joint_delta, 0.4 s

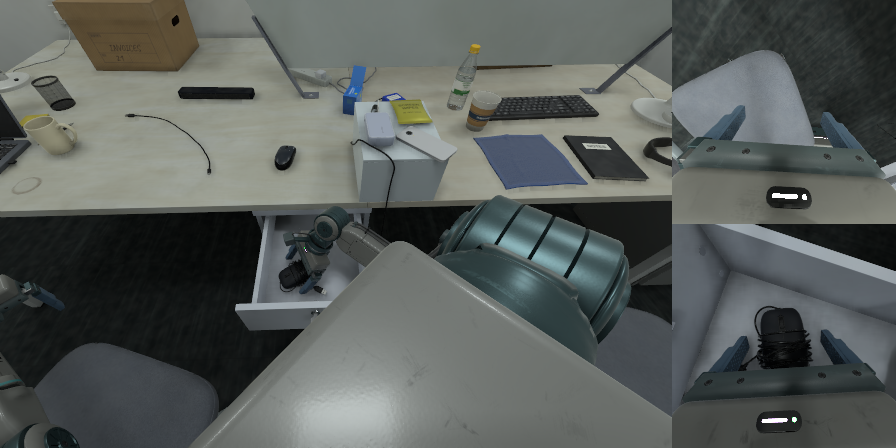R joints -7 23 111 48 -83 -59, 450 -266 622, 25 44 -86, 92 -38 7, 104. L joints 45 0 64 0 -109 0, 724 240 729, 0 0 -100, 0 -100 0, 110. Torso joints 619. Camera 106 -56 1324, 43 -46 -78, -73 -68 0

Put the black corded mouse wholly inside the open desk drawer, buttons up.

R493616583593494593500
